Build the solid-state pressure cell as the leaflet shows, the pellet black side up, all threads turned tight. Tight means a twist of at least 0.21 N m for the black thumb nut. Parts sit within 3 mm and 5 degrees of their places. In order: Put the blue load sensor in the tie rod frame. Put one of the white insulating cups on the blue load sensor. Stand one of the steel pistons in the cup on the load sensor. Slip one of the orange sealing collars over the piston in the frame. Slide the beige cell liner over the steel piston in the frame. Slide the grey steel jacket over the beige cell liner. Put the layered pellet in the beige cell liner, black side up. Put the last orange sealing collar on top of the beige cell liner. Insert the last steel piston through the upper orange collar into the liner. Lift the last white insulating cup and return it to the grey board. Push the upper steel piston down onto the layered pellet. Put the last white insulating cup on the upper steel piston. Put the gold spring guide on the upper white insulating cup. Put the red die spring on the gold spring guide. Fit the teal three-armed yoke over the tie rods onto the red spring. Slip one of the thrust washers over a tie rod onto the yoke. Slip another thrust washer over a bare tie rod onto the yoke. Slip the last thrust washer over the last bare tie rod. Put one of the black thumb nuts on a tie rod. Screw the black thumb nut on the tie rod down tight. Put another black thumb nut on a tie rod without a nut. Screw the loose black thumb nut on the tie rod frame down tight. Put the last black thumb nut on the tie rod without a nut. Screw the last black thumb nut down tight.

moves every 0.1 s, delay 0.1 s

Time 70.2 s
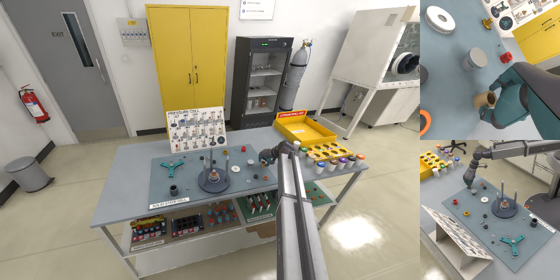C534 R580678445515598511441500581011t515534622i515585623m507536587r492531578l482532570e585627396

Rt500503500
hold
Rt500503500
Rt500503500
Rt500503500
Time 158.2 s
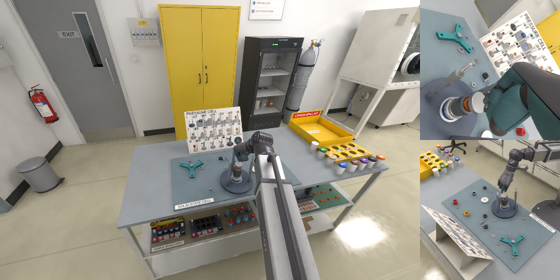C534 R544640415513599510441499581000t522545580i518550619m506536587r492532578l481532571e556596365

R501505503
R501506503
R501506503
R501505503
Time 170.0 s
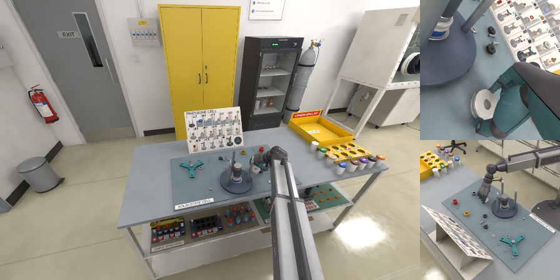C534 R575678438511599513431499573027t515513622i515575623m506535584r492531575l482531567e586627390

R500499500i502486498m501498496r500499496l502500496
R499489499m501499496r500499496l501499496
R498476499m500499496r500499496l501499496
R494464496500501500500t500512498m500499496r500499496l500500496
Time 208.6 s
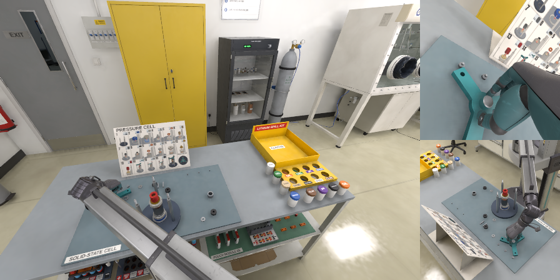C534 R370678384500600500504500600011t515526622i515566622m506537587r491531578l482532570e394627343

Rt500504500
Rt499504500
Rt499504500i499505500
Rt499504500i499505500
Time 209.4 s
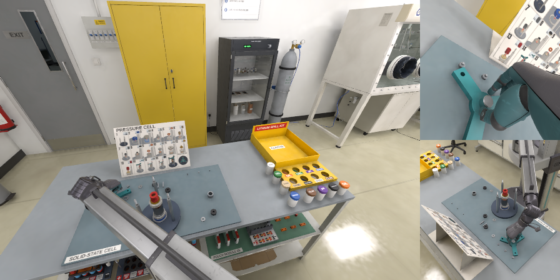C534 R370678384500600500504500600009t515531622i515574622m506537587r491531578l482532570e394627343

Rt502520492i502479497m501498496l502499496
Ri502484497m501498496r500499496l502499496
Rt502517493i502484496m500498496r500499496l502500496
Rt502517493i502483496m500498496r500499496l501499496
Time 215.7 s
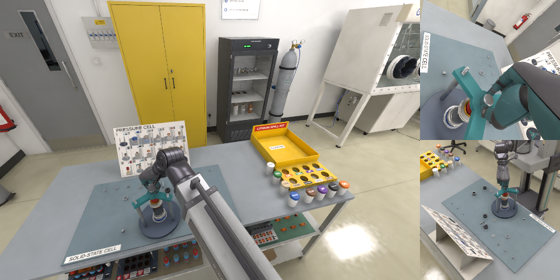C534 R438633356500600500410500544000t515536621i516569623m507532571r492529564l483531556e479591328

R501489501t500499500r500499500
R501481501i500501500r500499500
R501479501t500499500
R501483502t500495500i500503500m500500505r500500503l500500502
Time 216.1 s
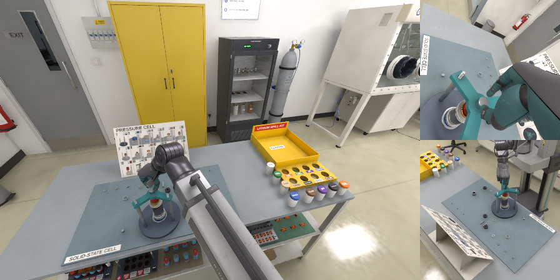C534 R438627356500600500410500544001t515535621i516570622m507532571r493529565l483531557e479585329

R501490502t500491500m500502511r499501509l500500509
Rt500492501l500500507
Rm500501505l499501509
Ri499499501m499501503r500501503
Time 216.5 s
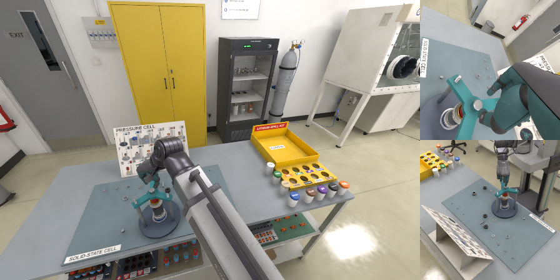C534 R438624356500600500410500544012t515526622i516572622m507534581r492530573l482531564e479583329

Rt500499500m499501503r500501503l500500502
Rt500496501i499504501
Rt500485502i500515499m500501503
Rt500474501i500525497m500501503r500500501l500501501
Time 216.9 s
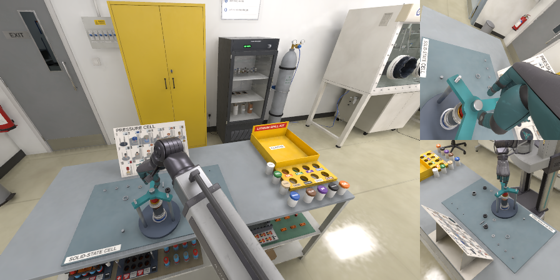C534 R438624356500600500410500544019t515521623i515576623m506535584r492530576l482531566e479583329

Rt500470499i501526495m500501503r500501502l500501503
Rt500477498i501518496m500501502l500501504
Rm500501501l500501503
hold
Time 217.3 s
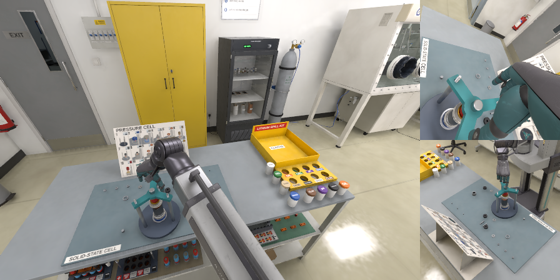C534 R438624356500600500410500544062t515492622i516602619m506536586r492531578l482532570e479583329

hold
R497500510500496501500t500501500i499498501
R492500521500492501500t500506500i499495501
R487500532500488501500t500509500i499492502
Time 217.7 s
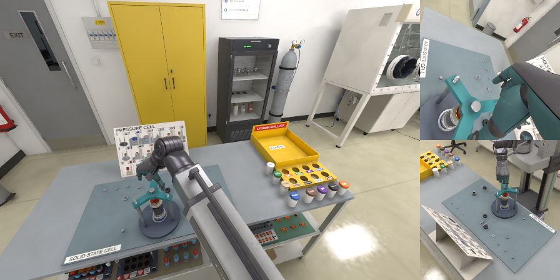C533 R435625362500600500407500537059t515493622i515599620m506536587r492532578l482532570e478583334

R484499538500485502500t500511500i500491502
R483502542500484502500t500510499i500493502
R482506542500484502500t500511492i500492497
R485516537501486502500t500511487i500491491
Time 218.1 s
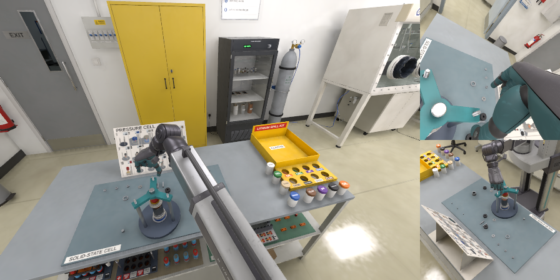C534 R427627380497600500401497514040t515508618i515589621m506536587r492532578l482532570e471584357

R488526529501489502500t501509487i501490486
R493534518500493501500t501509490i501490486
R498539508t502509494i502490491
R501541502t501508497i501494498
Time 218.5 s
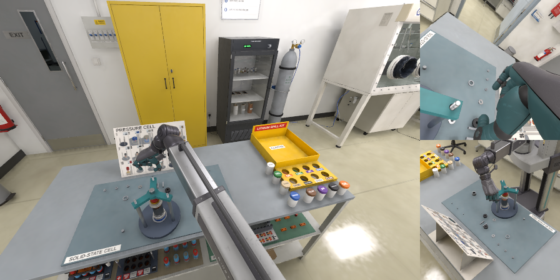C534 R425640386496600499400496505024t516518606i516578606m506536587r492532578l482532570e468596368

R502541501t500503499i500498498m500500499r500499499
R501540501i500499500m500500501r499500500
R501540500t500503499i500496499
R501540500i501495499m500500499r500500499
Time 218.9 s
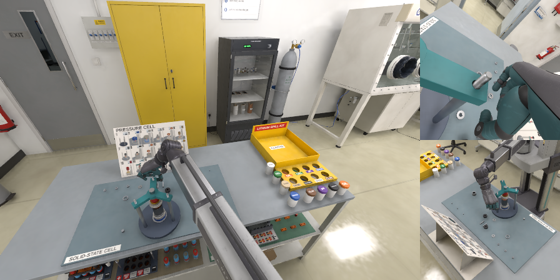C534 R425660386496600500400496505017t517522605i517573605m506536587r491531579l482532570e468611368

R501541501t500500499i500499500m500501500r500500499
R501540501t500500499i500499500
R501537500t500504499i500495499m500500499r500499498l501500499
R501529500t500501500i500499500m500500501r500500499l500500501
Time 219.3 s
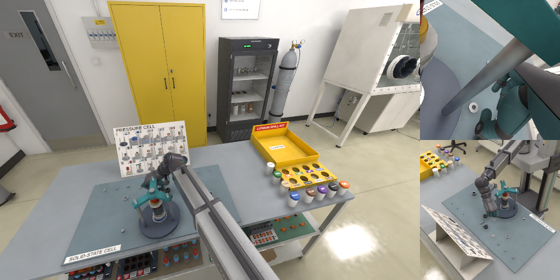C534 R425677386496600500400496505013t517525604i517570605m506536586r491531578l482532570e468626367

R501520500t500503499i500497499m500499500l501500500
R502510500t501499500i500502500m500500501l500500501
hold
R501500501
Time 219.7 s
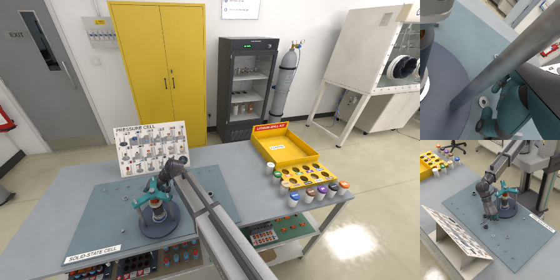C534 R425681386496600500400496505014t517525604i517571605m506536587r491531578l482532570e468631367

Rt500499500
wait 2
R501500501
R500503501
R500505500
R500505500
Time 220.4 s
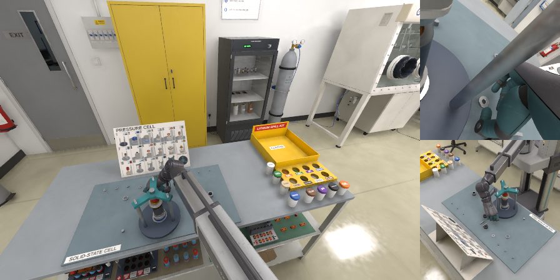C534 R424682386496600500400496505015t517524604i517571605m506536587r491531578l481532570e468632367

R500504500
R500504500
R500505500
R501505500
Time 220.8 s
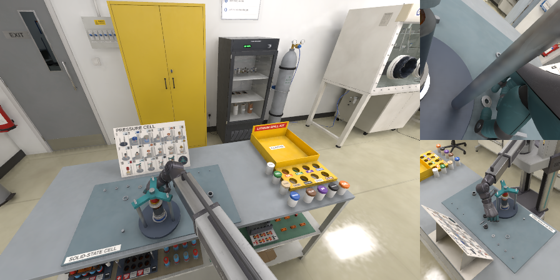C534 R424685386496600500400496505015t517524604i517571605m506536587r491531578l481532570e468634367

R501504500
R501504501
R501505501
R501505501
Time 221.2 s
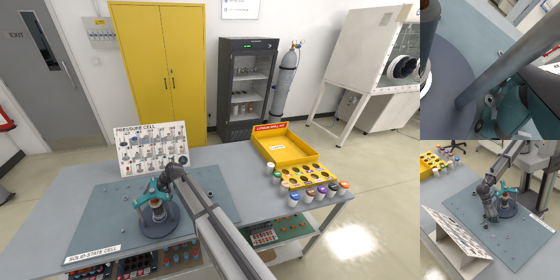C534 R424687386496600500400496505015t517524603i517571605m506536587r491531578l481532570e468636367

R501499501i500500501
Rt500499501
hold
R501500500
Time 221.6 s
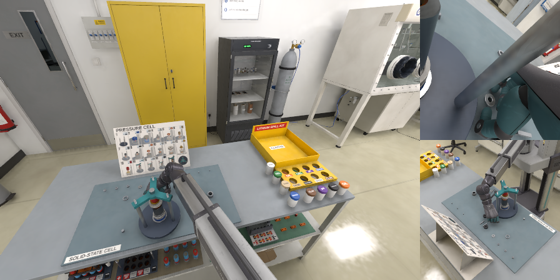C534 R424687386496600500400496505015t517524604i517571605m506536587r491531578l481532570e467635367

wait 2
Rt500502500i500498500
Rt500505500i500495500
hold
R501501501t500504500i500495499
Ri501495499
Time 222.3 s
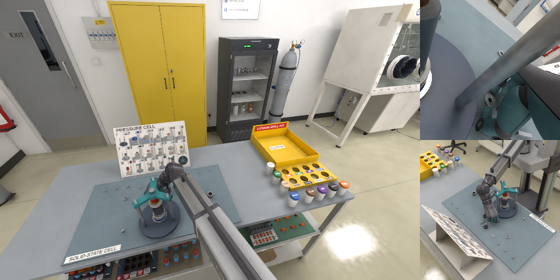C534 R424687386496600500400496505009t517528604i517568606m506536587r491531578l481532570e467635367

Rt500502500i501495499
Rt500502500i501495499
Rt500503500i500495499
Rt500503500i500495499
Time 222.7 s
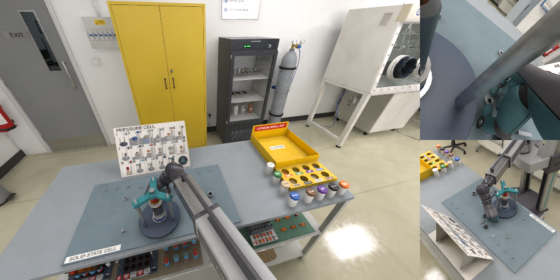C534 R424687386496600500400496505005t517530604i518563604m506536587r491531578l481532570e467635367

Rt500501499i500499499m500500499l501500500
Rt500502499i500498499m500498496r500499496l501500497
Rl502499496
Rt501504499i501496499m500498496r500499496
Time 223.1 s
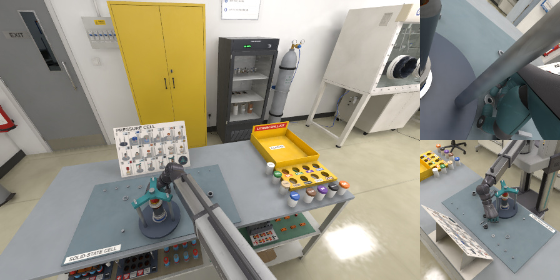C534 R424687386496600500400496505003t517530604i518562604m506535585r491531576l482532568e467635367

Rt500503499m500498496r500499496l502499496
Rm500498496r500499496l501500496
R501498501m500499496r500499496l501500497
R501489500m500499496r500499496l501500498
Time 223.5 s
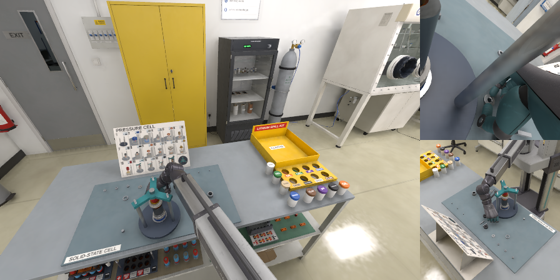C534 R424686386496600500400496505001t518531605i519561604m507533580r492530572l483531563e467635367

R501477500
R501463500i500496498m500500497r500500496l501500499
R501454500
R501449500t500503499i500496499
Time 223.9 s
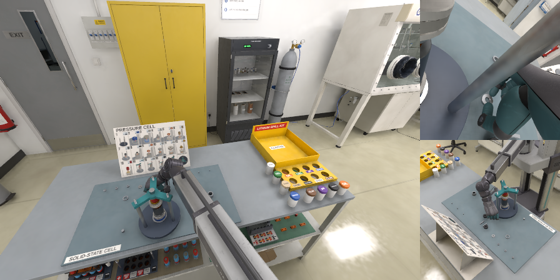C534 R424671385496600500400496505000t518533603i519558603m507533576r492529569l483531561e468623367

R501450501r500500497
R501462501t500502501m500504511r499502509l499502510
R501482501t500504501i501496499
Rt500504501
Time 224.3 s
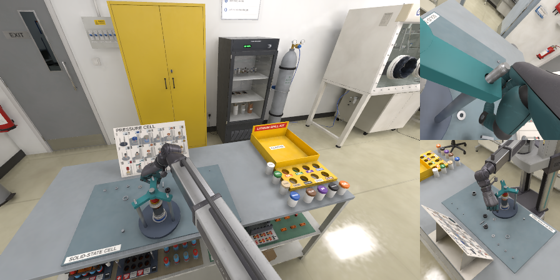C534 R424656385496600500400496505000t517536603i519556603m507534580r492530573l483531565e468609367

Rt500505501i500497500
R502500500t500498500i499507502
R504501499t500493500i498510502
R504510498t500489499i498513502
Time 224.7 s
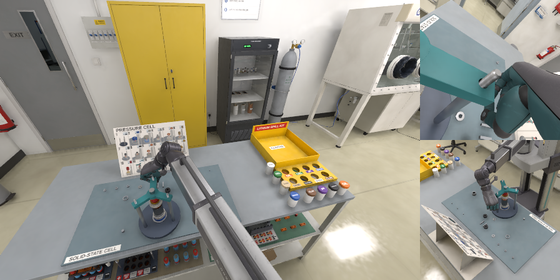C534 R424656385496600500400496505000t517538604i519556603m507537586r491532578l482532570e468610367

R503528499t500488501i498512501
R502541500t500491500i499509501
R501544501
R501539500
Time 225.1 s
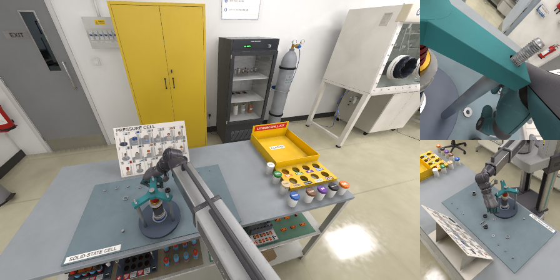C534 R425669385496600500400496505013t518526604i517570605m507537586r491532578l482532570e469623366

R501530500
R501519500
R501509501
R501502501
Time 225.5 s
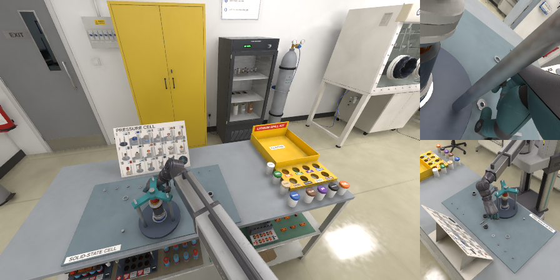C534 R425681384496600500400496505014t518525604i517571605m507537586r491532578l482532570e469631366

hold
hold
R501500501
R501502501500499501500
R501504500
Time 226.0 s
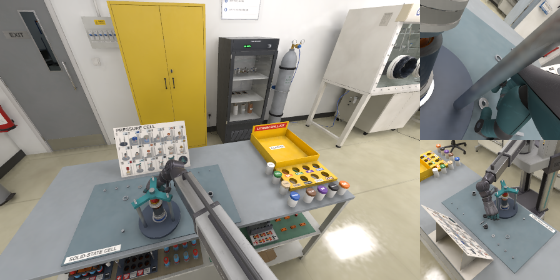C534 R425681385496600500400496505014t518525604i517571605m507537586r491532578l482532570e469631366

R501505500500500500500
R501505500
R501505500
R501505501
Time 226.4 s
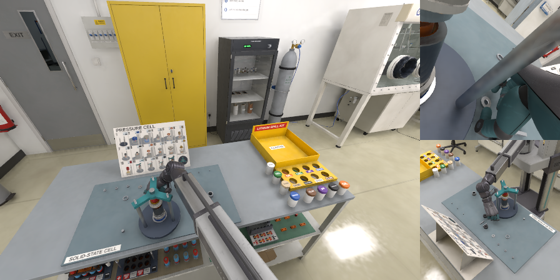C534 R425684384496600500400496505014t518525604i517571605m507537586r491532578l482532570e469633366

R501505501
R501505501
R501504500
R501504500
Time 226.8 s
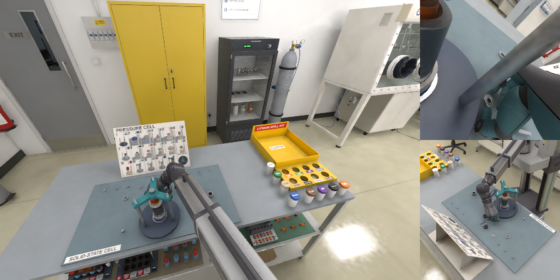C534 R425686385496600500400496505014t518525604i517571605m507537586r491532578l482532570e469635366

R500505500
R501500501
R501499501
hold
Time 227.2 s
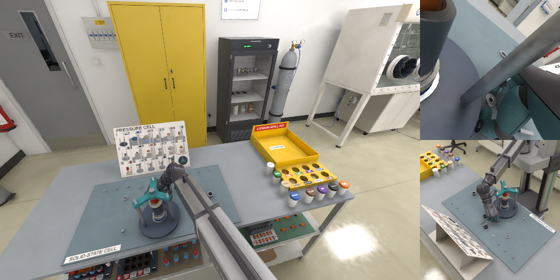C534 R425687385496600500400496505014t517524604i517571605m507537586r491532578l482532570e469636366

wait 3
Rt500501500i500499500
Rt500504500i500496500
Rt500505500i500495500
Ri500495500
Rt500503500i501495499
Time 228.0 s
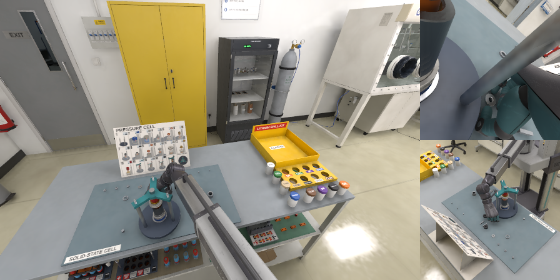C534 R425687385496600500400496505009t517528604i518567605m507537586r491532578l482532570e469635366

Ri501495499
Rt500502500i501495499
Rt500502500i500495499
Rt500500499i500499499m500499500
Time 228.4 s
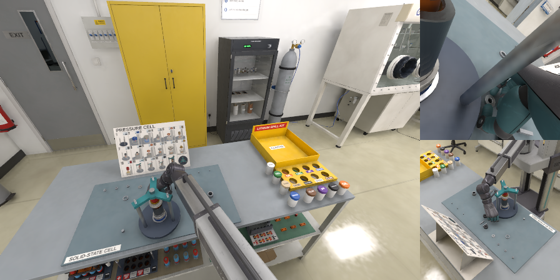C534 R425686385496600500400496505004t517530604i518562604m507537586r491532578l482532570e469635366

R500501501t500502499i500498499m500498496r500499496l501499497
Ri500499499l501499496
Rt501504499i501497500m500498496r500499496
Ri501497499m500498496r500499496l501499496
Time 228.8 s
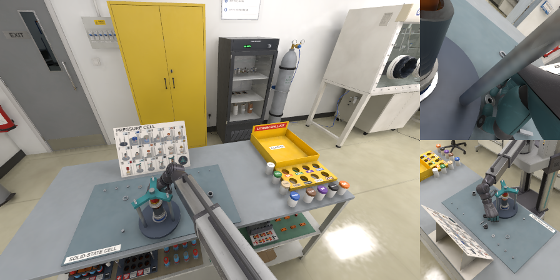C534 R425687385496600500400496505002t517531604i519561604m507535583r491531575l482531566e469635366

R501501500m500498496r500499496l501500496
R501501500m500499496r500499496
Rt500502498m500499496r500499496l501500497
Ri500496499r500499496
